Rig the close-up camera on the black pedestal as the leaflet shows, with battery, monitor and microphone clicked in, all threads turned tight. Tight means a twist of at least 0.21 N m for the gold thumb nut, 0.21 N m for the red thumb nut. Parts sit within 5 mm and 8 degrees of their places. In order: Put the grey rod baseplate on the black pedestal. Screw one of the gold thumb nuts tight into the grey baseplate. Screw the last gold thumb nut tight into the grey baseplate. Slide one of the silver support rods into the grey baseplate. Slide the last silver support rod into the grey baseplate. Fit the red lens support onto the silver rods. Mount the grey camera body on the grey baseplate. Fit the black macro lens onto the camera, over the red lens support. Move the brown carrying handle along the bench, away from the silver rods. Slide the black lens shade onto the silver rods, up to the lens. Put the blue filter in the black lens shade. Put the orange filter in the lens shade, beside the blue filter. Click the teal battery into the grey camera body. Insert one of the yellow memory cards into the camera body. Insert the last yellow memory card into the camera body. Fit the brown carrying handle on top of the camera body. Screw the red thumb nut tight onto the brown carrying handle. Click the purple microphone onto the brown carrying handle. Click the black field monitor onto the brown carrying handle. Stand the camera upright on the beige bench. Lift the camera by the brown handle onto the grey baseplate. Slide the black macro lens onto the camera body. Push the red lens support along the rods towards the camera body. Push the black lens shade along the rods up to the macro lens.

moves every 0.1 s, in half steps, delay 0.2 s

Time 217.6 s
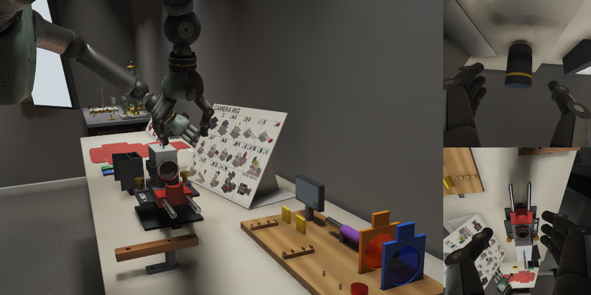C512 R483540474491597523406499465080t500450645i523547647m500548647r477547647e482446382 L479580650568570522468501595105t500562645i523439647m500440647r477439647e373481615

R556484373515500507500
R555484374515500507500
R552484382513500506500
R545486399511500504500
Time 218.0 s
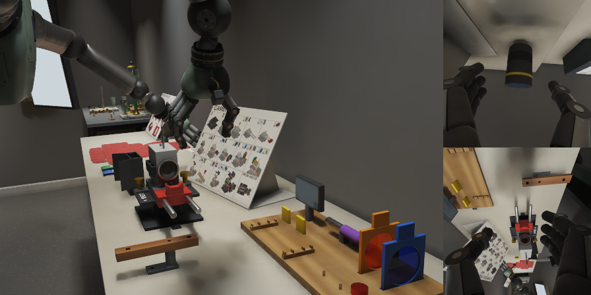C512 R496536447486593535406499466080t500450645i523547647m500548647r477547647e466455356 L479580650568570522468501595105t500562645i523439647m500440647r477439647e373481615

R534488425510500503500
R524492449506500501500
R514494469
R504496486500500500500
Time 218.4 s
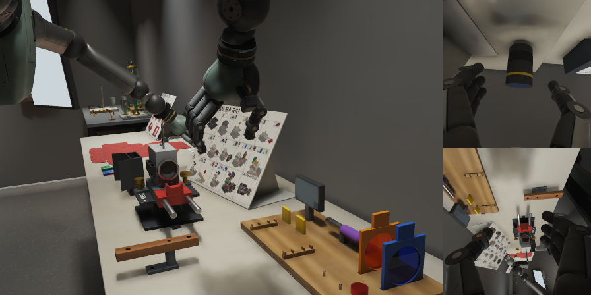C512 R505533427484588544406500466080t500450645i523547647m500548647r477547647e458460349 L479580649568570522468501595105t500562645i523439647m500440647r477439647e374481615

hold
hold
L498498499
hold
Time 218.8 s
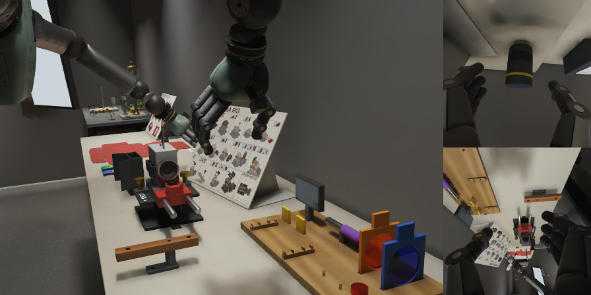C512 R506533424483588545406500466080t500450645i523547647m500548647r477547647e458460348 L479580650568570522468501595105t500562645i523439647m500440647r477439647e374481615

R497500501 L499498497
hold
L499498497
hold
hold
